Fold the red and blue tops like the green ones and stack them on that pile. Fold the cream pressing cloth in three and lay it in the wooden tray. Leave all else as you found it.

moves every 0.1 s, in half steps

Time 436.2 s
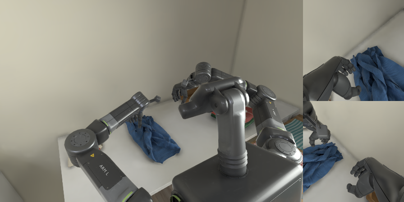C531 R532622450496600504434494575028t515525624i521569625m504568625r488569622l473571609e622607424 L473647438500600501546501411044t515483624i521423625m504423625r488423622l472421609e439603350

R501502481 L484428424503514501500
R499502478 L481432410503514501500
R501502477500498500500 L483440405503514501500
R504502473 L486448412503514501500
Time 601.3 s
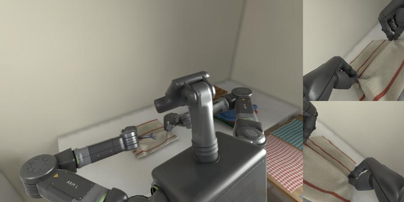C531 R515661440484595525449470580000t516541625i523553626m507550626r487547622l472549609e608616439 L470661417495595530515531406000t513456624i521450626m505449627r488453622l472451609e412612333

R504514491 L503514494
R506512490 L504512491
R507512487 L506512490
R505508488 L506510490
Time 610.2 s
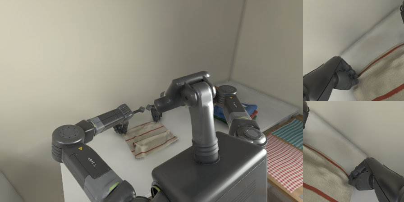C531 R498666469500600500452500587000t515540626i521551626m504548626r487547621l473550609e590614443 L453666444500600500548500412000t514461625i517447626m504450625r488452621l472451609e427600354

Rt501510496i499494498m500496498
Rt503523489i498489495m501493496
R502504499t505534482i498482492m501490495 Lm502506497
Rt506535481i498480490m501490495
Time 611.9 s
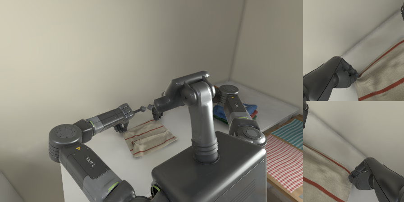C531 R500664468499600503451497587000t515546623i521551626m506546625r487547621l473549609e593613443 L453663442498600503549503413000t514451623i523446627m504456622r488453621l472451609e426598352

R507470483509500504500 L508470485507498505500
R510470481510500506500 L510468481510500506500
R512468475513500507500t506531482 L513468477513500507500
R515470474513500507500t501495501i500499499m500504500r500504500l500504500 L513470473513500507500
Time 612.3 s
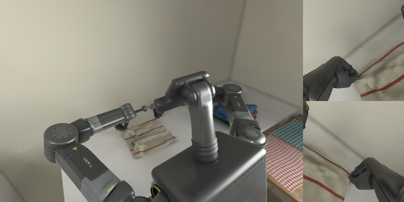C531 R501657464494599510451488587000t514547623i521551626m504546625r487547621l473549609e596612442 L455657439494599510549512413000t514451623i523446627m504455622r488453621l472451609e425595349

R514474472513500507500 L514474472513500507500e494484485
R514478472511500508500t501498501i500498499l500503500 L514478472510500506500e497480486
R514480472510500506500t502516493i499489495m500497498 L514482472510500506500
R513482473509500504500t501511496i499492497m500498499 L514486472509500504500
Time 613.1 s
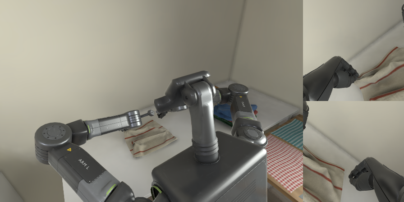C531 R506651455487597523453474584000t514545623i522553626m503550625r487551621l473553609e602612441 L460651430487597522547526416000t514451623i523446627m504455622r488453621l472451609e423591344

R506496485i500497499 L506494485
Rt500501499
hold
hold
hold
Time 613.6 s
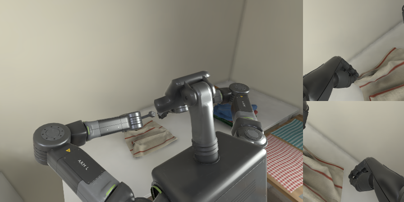C531 R507651454486596524453472584000t514544623i522553626m504550625r487551621l473553609e603611441 L461650429487596524547527416000t514451623i523446627m504455622r488453621l472451609e422591343

R495498503496496497500t500499500i500499500m500502501r500501501l500502500
R488498507495494496500t500491501i501506501m499508501r500508501l499507501
R485500510495492496500t500482501i501514501m500512501r500514501l499512500
R483502511493492495500t500482501i500516500m500515500r501512500l500514500
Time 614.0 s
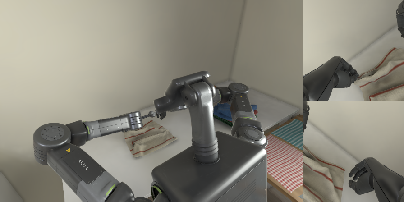C531 R505651456488597521449476583012t514533624i523561627m503559626r487561622l472562610e602610441 L461650429487596524547527416000t514451623i523446627m504455622r488453621l472451609e422591343

R483506511492490493500i499511499m501511500r501508499
R481506510492488493500r500505499l501506500
R480508513490488494500
R478510514489486492500t501500500
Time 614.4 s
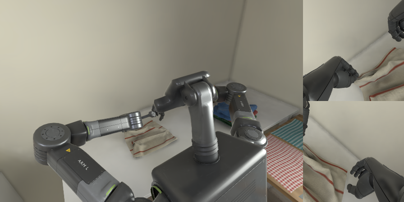C531 R502653458491599514443483580029t514525624i522569626m504568626r488567621l473569609e600610441 L461650429487596524547527416000t514451623i523446627m504455622r488453621l472451609e422591343

R478512514489486492500l500501500
R477514512489486492500t501501501i499499500
R479516511489488492500
R478518510492490493500
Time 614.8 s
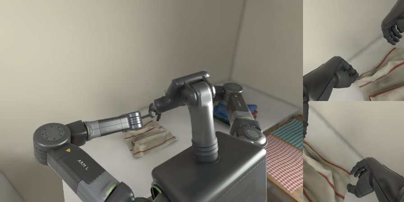C531 R497656461496600505434494575028t515525625i521568626m504568626r487568621l472570609e596611442 L461650429487596524547527416000t514451623i523446627m504455622r488453621l472451609e422591343

R480518509493494495500
R481520508494496494500
R487520505495498496500
R492520502495498496500e483502502
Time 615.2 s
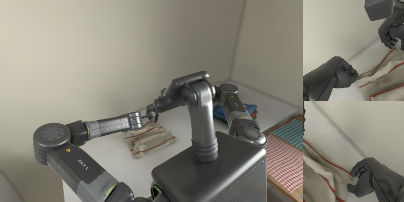C531 R494661462500600501432499573027t515526625i521568626m504568626r487568621l472570609e591612443 L461650429487596524547527416000t514451623i523446627m504455622r488453621l472451609e422591343

R496518500
R499516498
R501516497
R501514497
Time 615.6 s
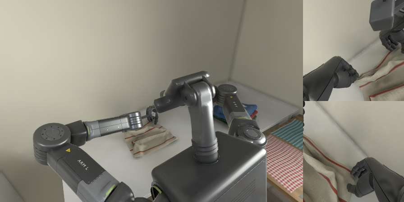C531 R494664462500600499432501573027t515526625i521568626m504568626r487568621l472570609e590613443 L461650429487596524547527416000t514451623i523446627m504455622r488453621l472451609e422591343

hold
R499502498
hold
R501498497
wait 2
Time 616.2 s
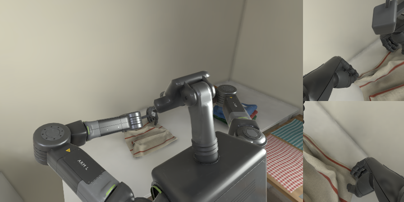C531 R494665462500600500432501573027t515526625i521568626m504568626r487568621l472570609e590614443 L461650429487596524547527416000t514451623i523446627m504455622r488453621l472451609e422591343

hold
R500496500
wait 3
R501498497
R501500497
R501504497
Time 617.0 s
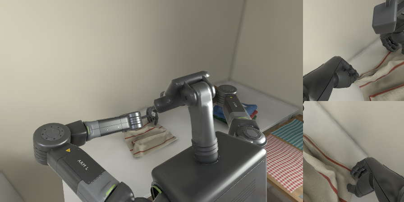C531 R494665462500600500432501573027t515526625i521568626m504568626r487568621l472570609e590614443 L461650429487596524547527416000t514451623i523446627m504455622r488453621l472451609e422591343

R501506497
R501506497
R501504497
R501504497
hold
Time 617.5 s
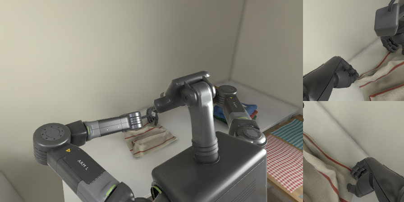C531 R494666462500600500432500573027t515526625i521568626m504568625r487568621l472570609e590614443 L461650429487596524547527416000t514451623i523446627m504455622r488453621l472451609e422591343

hold
R501506497t500506500i500494500m500495500r500496500l500495500
hold
Rt500506500i500494500m500495500r500496500l500495500
R501504497t500506500i500494500m500495500r500496500l500494500
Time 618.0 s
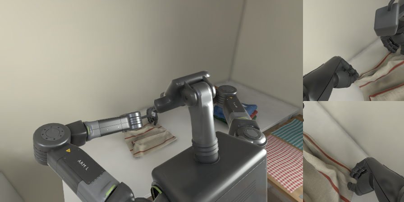C531 R494666462500600500432500573017t515530625i521562626m504562625r487564621l472565609e590614443 L461650429487596524547527416000t514451623i523446627m504455622r488453621l472451609e422591344

Rt500506500i500494500m500495500r500496500l500494500
Rt500506500i500494500m500495500r500496500l500494500
Rt500507500i500493500m500495500r500496500l500494500
Rt500507500i500493500m500495500r500496500l500494500
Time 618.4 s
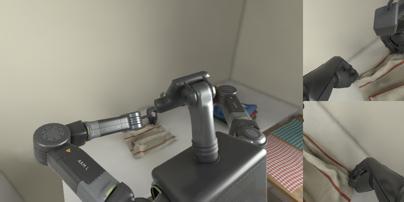C531 R494666462500600500432500573003t515537625i521554626m504556626r487559621l472557610e590614443 L461650429487596524547527416000t514451623i523446627m504455622r488453621l472451609e422591344

Rt500507499i500493499m500494500r500496500l500494500
Rt500509499i500493498m500494500r500495500l500494500
Rt500504499i500496499m500494500r500495500l501495500
Rt501505498i500496499m500497499r500495500
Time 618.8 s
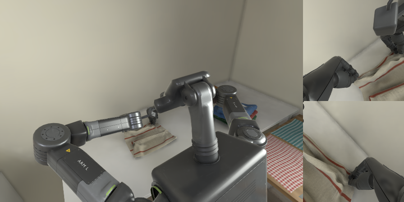C531 R494666462500600500432500573000t514537626i521551626m504552627r487553621l472550610e590614443 L461650429487596524547527416000t514451623i523446627m504455622r488453621l472451609e422591344

Rt502520493i499489496m501494497r500493500
Rt504533485i498483492m501492495
Rt505542478i497478489m501489493
hold
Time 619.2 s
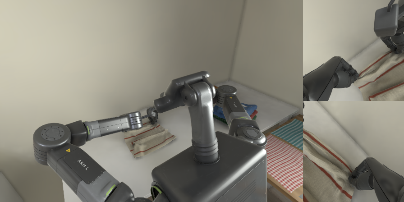C531 R494666462500600500432500573000t513543624i521547625m504551625r487547621l473549610e590614443 L461650429487596524547527416000t514451623i523446627m504455622r488453621l472451609e422591344

Rt506536480
R502504499m501489495
hold
hold
R502506499
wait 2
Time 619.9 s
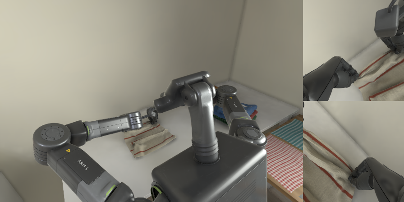C531 R494667462500600500432500573000t512545624i521547624m502551625r487547621l473549610e590614443 L461650429487596524547527416000t514451623i523446627m504455622r488453621l472451609e422591343

R504500498500500500500 L500500500501500502500
R506494499503502501500 L498500501
R506488499504504503500 L498500501
R506482499505504504500 L498498501
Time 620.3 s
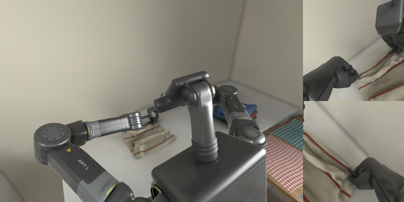C531 R495666463499600501433498574000t512547623i521547624m502552626r487547621l473549610e591614443 L461651429486596524547527416000t514451623i523446627m504455622r488453621l472451609e423591344

R507476496505504504500 L498496501
R509476495505506504500t508531482 L498498501
R511476494505508504500 L498498501
R511476494505508504500 L498500501
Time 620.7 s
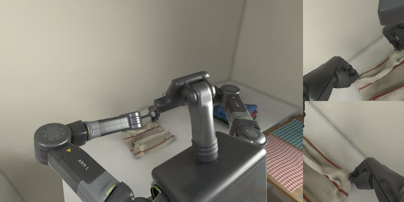C531 R496661462496600504436494577000t512549622i521547624m502553626r487547621l473549610e594613443 L460650430486596524547528416000t514451623i523446627m504455622r488453621l472451609e423591344

R511476492507508505500 L498498501
R512476489510508506500 L498498501
R515478485510510506500 L498498501
R515480485510510506500 L496498502
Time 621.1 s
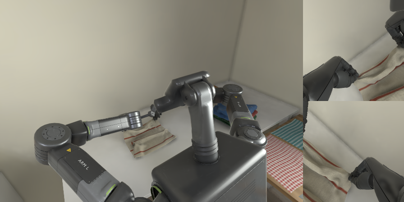C531 R499657460493599511441487580000t512549622i521547624m502553626r487547621l473549610e596613442 L460650430486596524547528416000t514451623i523446627m504455622r488453621l472451609e423591344

R516482484510510506500
R516482482510510506500 L496498502
R516484482510510506500
R516486482508508507500e510494497
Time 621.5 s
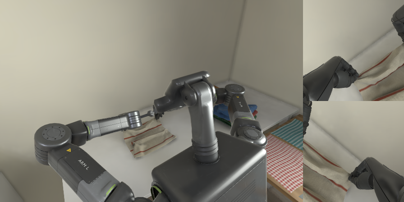C531 R502654458489598518447479582000t512549622i521547624m502553626r487547621l473549610e599612442 L459650431486596524547528416000t514451623i523446627m504455622r488453621l472451609e423591344

R514490483507506505500 L499498498
R514490483506506503500 L500496500
R512492484506506503500
R510492485506506503500
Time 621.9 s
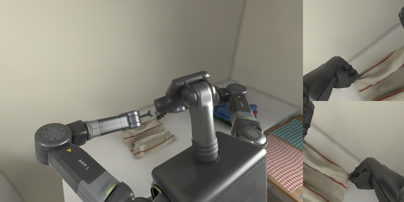C531 R504653455487596523451474583000t512549622i521547624m502553626r487547621l473549610e600612441 L459650431486596524547528416000t514451623i523446627m504455622r488453621l472451609e423591344

R506494490 L499498498
hold
hold
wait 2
B499500500
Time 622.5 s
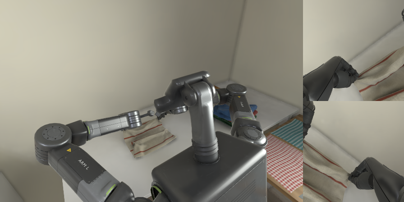C531 R505652455487596524452472584000t512549622i521547624m502553626r487547621l473549610e600612441 L459650431486596524547528416000t514451623i523446627m504455622r488453621l472451609e423591344

B491501500
B478502500
B468502500
L503490489503500501500 B470502500
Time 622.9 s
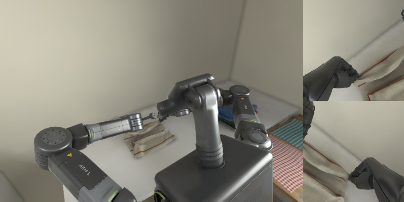C531 R508653448487596524452473584000t512549622i521547624m502553626r487547621l473549610e604612435 L463651425486596524547527416000t514451623i523446627m504455622r488453621l472451609e426591337

B483501500
hold
R492510511
hold
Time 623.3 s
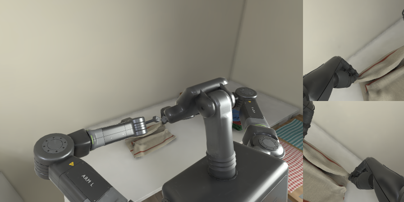C531 R510653444487596524452473584000t512549622i521547624m502553626r487547621l473549610e606612431 L465651421486596524547528416000t514451623i523446627m504455622r488453621l472451609e429592333

hold
hold
hold
hold
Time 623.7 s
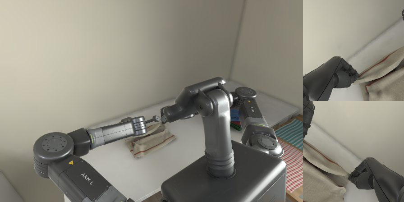C531 R511652444487596524452472584000t512549622i521547624m502553626r487547621l473549610e606612431 L465650421486596524547528416000t514451623i523446627m504455622r488453621l472451609e428591333

hold
hold
hold
R502498495503500501500 L504498491503500501500
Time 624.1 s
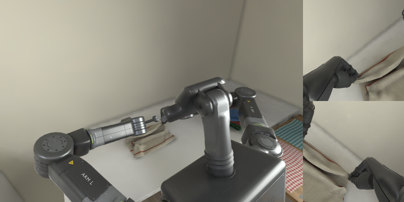C531 R511653444487596524452473584000t512549622i521547624m502553626r487547621l473549610e606612431 L465650421486596524547528416000t514451623i523446627m504455622r488453621l472451609e428592334

R505500493504500503500 L506502485505500502500
R506502490505500504500 L508504482506500503500
R506502490506500503500 L509506479506500503500
R507504487506500503500 L511506478507500505500
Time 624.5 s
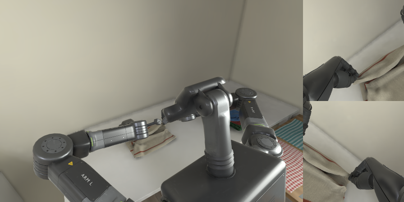C531 R512653443485595527453469583000t512549622i521547624m502553626r487547621l473549610e607613431 L467651418485595528546532417000t514451623i523446627m504455622r488453621l472451609e428592333

R508506486506500503500 L511510478510500506500
R508508486507500505500 L513512477510500506500
R508508486509500504500 L513514474510500506500
R510512485509502504500 L513516474510500506500e502510508
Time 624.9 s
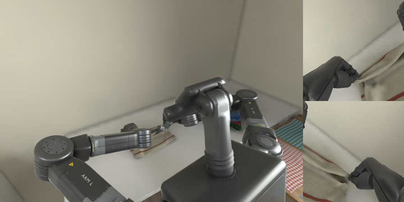C531 R513654441482593531454464581000t512549622i521547624m502553626r487547621l473549610e609615430 L468653415481593533545538419000t514451623i523446627m504455622r488453621l472451609e427595334

R509514484510502506500 L512516475512500505500e502512508
R509514484509500504500 L511518478510500506500e504514512
R508514485506500503500 L509518479507500505500e500516509
R508516485506500503500 L508520482506500503500e504518512
